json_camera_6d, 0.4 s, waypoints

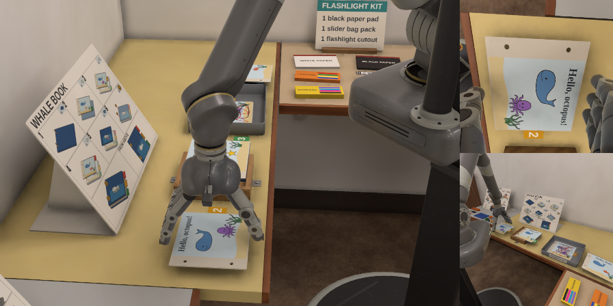R -36 152 1199, 0 85 52, -100 -5 8, 152, tips 0 -92 176, 30 90 178, 0 90 178, -30 90 178. Base. Camera 804, -1 -85 -52
{"arm": {"position": [-0.036, 0.152, 1.199], "rotation": [-0.091, 0.521, -0.848, -0.996, -0.050, 0.076], "gripper": 0.152, "thumb": [0.000, -0.092, 0.176], "index": [0.030, 0.090, 0.178], "middle": [0.000, 0.090, 0.178], "ring": [-0.030, 0.090, 0.178]}, "base": [0.000, 0.000, 0.000]}

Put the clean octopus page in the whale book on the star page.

{"arm": {"position": [-0.036, 0.166, 1.208], "rotation": [-0.091, 0.521, -0.849, -0.996, -0.052, 0.075], "gripper": 0.152, "thumb": [0.000, -0.092, 0.176], "index": [0.030, 0.089, 0.178], "middle": [0.000, 0.090, 0.178], "ring": [-0.030, 0.090, 0.178]}, "base": [0.000, 0.000, 0.000]}
